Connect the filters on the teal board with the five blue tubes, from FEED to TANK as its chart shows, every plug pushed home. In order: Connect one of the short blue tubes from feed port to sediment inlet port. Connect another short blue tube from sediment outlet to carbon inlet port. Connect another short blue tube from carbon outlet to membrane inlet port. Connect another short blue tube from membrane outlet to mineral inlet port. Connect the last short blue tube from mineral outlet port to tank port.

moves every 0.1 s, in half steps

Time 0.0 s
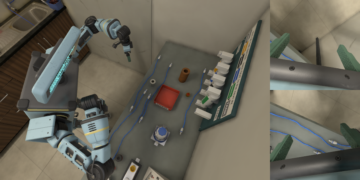C563 R427699305500600499485501599110e440668233 L462703426500600499486501599110e399661470

hold
R500496500 L500496500
R500486500e499492502 L500486500e503508499
R500474500e498480504 L500470500e505506496
R500462500e496468503 L500460500501500498500e505496496
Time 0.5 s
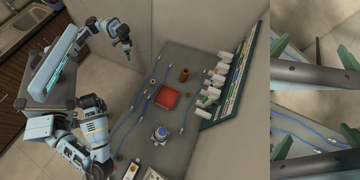C563 R427695305500600499485501599110e440666234 L462699426501600499486501599110e400661470

R498452499501500498500e496462503 L500452500e504490493
R500448500e495458502 L501448498e504480493
R500454500e495460502 L501454498e502476492
R500460500e493460501 L500458500500500500500e501474494
R500462500e493462501 L500460500e498472495
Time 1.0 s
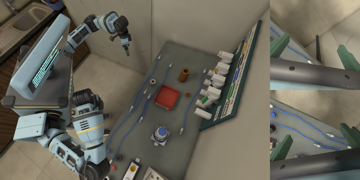C563 R427682305501600500485500599110e439655234 L462685426502600499486501599110e400656468

R500464500e491462500 L500462500e498472495
R500460500e491460500 L500460500501500498500e497470492
R500458500498500499500e489456499 L500456500e495466493
R500454500e488452498 L500452500e496462491
R500456500501500498500e484454496 L500456500e497462489
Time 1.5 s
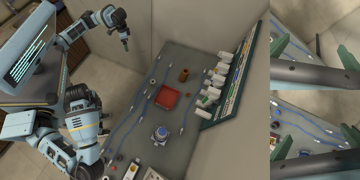C563 R427670305502600499485501599110e436643234 L462673426502600500486501599110e400647466

R500458500e483456494 L498460499e494464490
R499460497e482458495 L500460500e492466489
R498462499e481460497 L500462500e493468487
R500464500e479462498 L500464500e492468485
R502470501e477464497 L500470500e491470482
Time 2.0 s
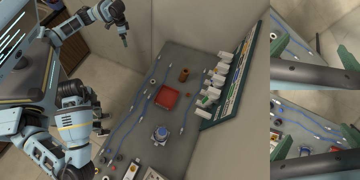C563 R426660305502600500485500599110e431632233 L462663426502600499486501599110e398638462

R503478499499500502500e473468495 L500480500499500502500e490476479
R501490498498500504500e479484498 L501496498e493490478
R500500500 L502508501501500503500e498506486
R502506501501500503500
hold
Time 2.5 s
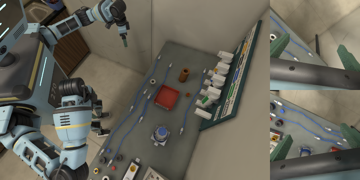C563 R427659305499600499485500599110e427629232 L462663426500600499486501599110e397636458

hold
L498494499
B500501499
B501504494
B502509487
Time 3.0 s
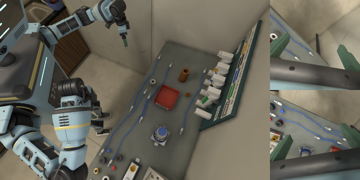C563 R427658305500600500486500599110e426629232 L463662426500600500487500599110e398636458

B504514478
B505519470
B506525462
R499498502 B507529456
B509532452
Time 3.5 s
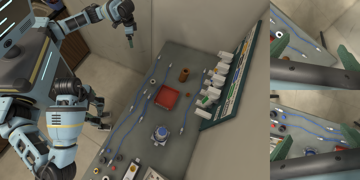C563 R423658307500600500500500600110e415629234 L475662422500600499501501600110e413636462

B510534449
B510535446
B510535444
B510535444
B510535446
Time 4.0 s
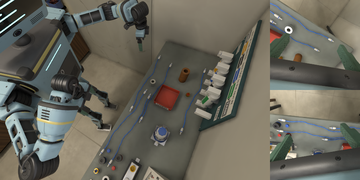C563 R419658311500600500520500598110e396629241 L494662412500600499521501598110e441636464

B509533450
B508530455
B507526460
B506522466
B504517473
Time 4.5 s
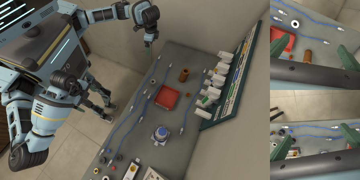C563 R417658314500600500535500594110e382629249 L506662403500600499536501593110e463636462

B502511482
B501506490
hold
hold
hold
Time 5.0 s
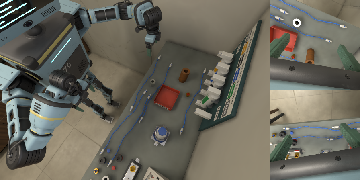C563 R416658314500600500537500593110e379629251 L508662401500600499538501592110e468636461

hold
hold
R515518506498506499460e505490503 L505520512501494498460e496500516
R533538510496516498460e514478507 L509542522502486496460e492498529
R546552515492526498460e527482516 L513554531504478493460e489496539
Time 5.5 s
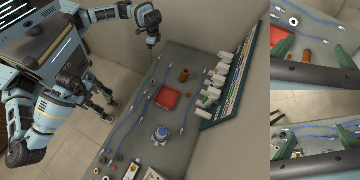C563 R420664316500600498545502590083e381627252 L509668404502600500532499595087e467636464

R551554515490532497460e539498525 L516554535503472490460e488500537
R551554515489536494460 L514554534503468490460
R546552515489538494465 L511552531503468490460
R545552514489538494500 L512550529504468488500
R543554513489538494500 L514550530504466488500
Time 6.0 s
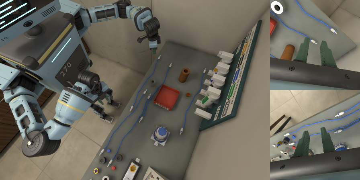C563 R433678320501599487572508569026e392629259 L513682412511599506502494600026e464639472

R542554515489538494500 L514550530504466488500
R544556516489536494500 L514550530504466488500
R544558516488536496500 L514552530504464488500
R544560516488536496500 L516552531504464488500
R544560516489536494500 L516552531504464488500
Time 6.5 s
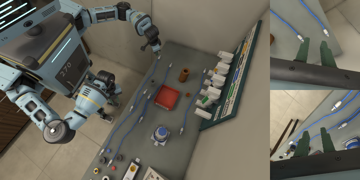C563 R445694324499597477591510539026e403637271 L517696421518597514468492594026e461645475

R544558516489536494500e532524548 L513550531504464488500
R542554515489538494500e531522550 L514546530504466488500
R542550515489538494500e528524550 L515544528504466488500
R539550516491536495500 L513544527506466489500
R537546515491536495500 L511540526506468489500
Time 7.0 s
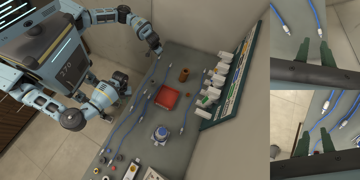C563 R456708329493595469600509504026e411644285 L521709428521595525438493578026e460650474

R537542512489536494500 L509536525503468490500
R533540510489536494500 L509536525503468490500
R531538509489536494500 L509538525503470490500
R529540508489536494500 L508540524503472490500
R526542507489534494500 L507542522503474490500
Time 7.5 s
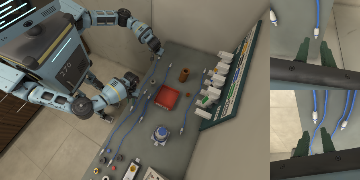C563 R465719331485592464595503469026e416651300 L523719435521592533418498558026e459655472

R519544503491530495500 L508542520504476493500
R512544499495524497500 L506542514503482495500
R506538497496516498500 L503536511502488496500
R501522498 L502522505
hold
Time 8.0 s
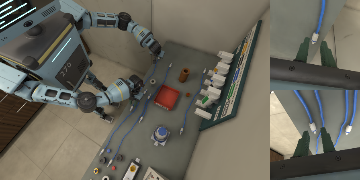C563 R467728331480591463589500454026e416657310 L524728438520591537412500547026e459660469

L500500500
hold
R501502498 L500502500
R497510496 L503508504
R492520494 L503514506
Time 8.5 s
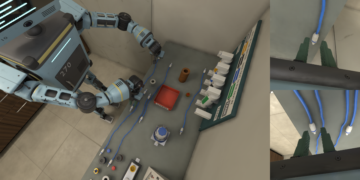C563 R467730331481591463589500454026e416657310 L524729439520591537412500547026e459660469

R488528492e497508494 L504522509
R488530492498500499500 L505526512
R491526491 L505526512
R493524492 L504522509
R496518491 L503516506
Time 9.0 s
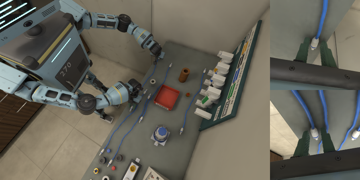C563 R464737329481590462589500454026e415660309 L526736442519591537412500547026e458662468

R497514494 L504512505
L503506504
hold
L501504503500498500500
hold
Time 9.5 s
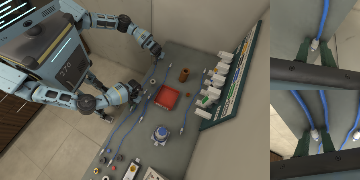C563 R464737328481591462589500454026e414660309 L526736442520591537412500547025e458663467

R501504498500500500474 L501504503500500500475
hold
hold
hold
hold
R502504496
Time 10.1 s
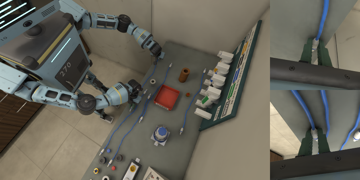C563 R464737328480591462589500454013e414661309 L526736442520591537412500547013e458663467

R502500496 L501500503
R502480496 L501480503
R502452496 L501452498503502499500e505474516
R496418498501496498500 L502422488504512500500e509462518
R490404497501492498500 L498412478508520502500e510462516
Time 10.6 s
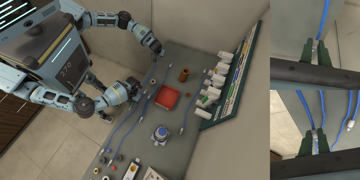C563 R464725328483591462590498457013e415656303 L526725440522590538415499552013e459658470

R489410494501490498500 L498420470511528501500e510468507
R489428494500488500500 L499438463511532501500
R489442494501486498500 L501452455511534501500
R488456494501486498500e496472469 L498464452512534502500
R488462492499486497500e495472470 L497470449512534502500
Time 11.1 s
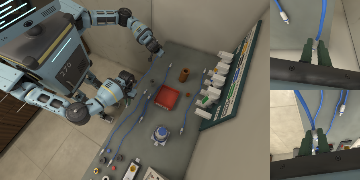C563 R460708326490591460595496468013e414646292 L526710429533586539434492575013e461652470

R488466492499486497500 L496472446512534502500
R488470494500484496500 L497476440511536501500
R489472494500482496500 L496476437511536501500
R489474494502482496500 L495476432511536501500
R490474493502482496500 L494474429512534499500e513486462
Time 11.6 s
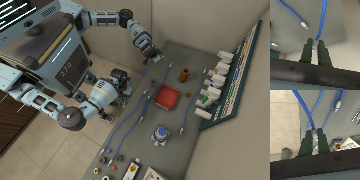C563 R457700324500592460598493483013e412641285 L524703412545582535463482591013e464650463

R492476494500480496500 L494474425512534502500e513484457
R491476495500478496500 L494472420512534502500e513484453
R491478495500476496500 L491474417511534501500e512486450
R495476497501476494500 L490468414511534501500
R495478497501476494500 L490466414511536501500
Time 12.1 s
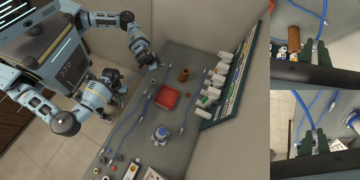C563 R455693323513591462599487505013e408636278 L522695390554579528493471596013e468646449

R496480500500474496500 L490468416511536501500
R498480499500474496500 L490470418512536499500
R498482499501476494500 L490474423512534499500
R498486499501476494500 L492478428512534502500e502478456
R498486499501476494500 L492480433512534502500e502478461
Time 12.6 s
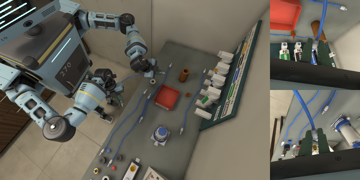C563 R455689322527590467594482528013e405633273 L520687369561577517524461589013e469642436

R497488501501478494500e487484482 L492484437511536501500e500482466
R497490501500480496500 L492488442511536501500
R498490499500480496500 L492486442511536501500
R496492498500480496500 L492492442512534502500
R496492498500482496500 L494492443512534499500
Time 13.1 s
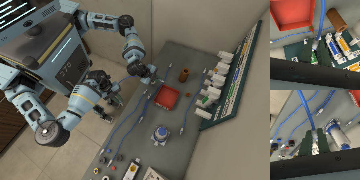C563 R454686322537589473586478545013e401630268 L517684353564576505552452571013e468638427

R496490500500482496500 L492492442511534501500
R494486499500484496500 L492490442511532501500
R494482499500484496500 L490486441509530500500
R493482496501488498500 L492484446507522499500
R495484497501494498500 L494486459504514500500e492484467
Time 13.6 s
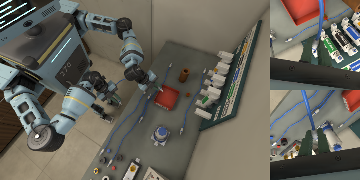C563 R452682322543588479579475556013e396628263 L515681338564577495567447551013e467636418

R496490498 L497490476
L499496493500502500500
hold
hold
hold
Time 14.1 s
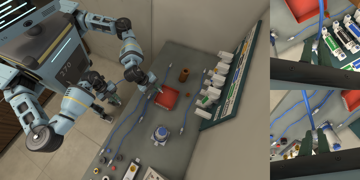C563 R452681322544587479579475556013e396628263 L515680336564577494569447550013e466634415

B502500501
B509502506
B518506512
B528510518
B537513523
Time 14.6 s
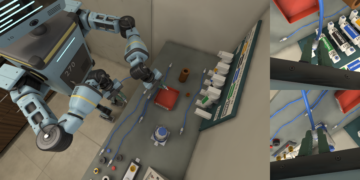C563 R463681325545587481576474559013e407628264 L526680342564576496566447553013e472634418

B545516528
B552518533
B557520536
B561522539
B564523541
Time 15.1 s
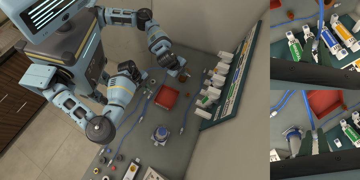C563 R502681339547587487568474569013e452628270 L562680364564577505559447561013e497634432

B564523541
B564523541
B562523540
B559521537
B554519534
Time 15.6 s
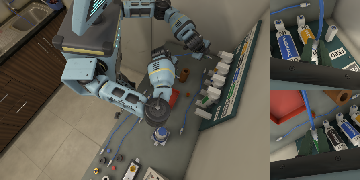C563 R543681361548588493557475578013e504628286 L599680394563577514549447569013e525634452

B548517531
B541515527
B533512521
B524508515
B514504509
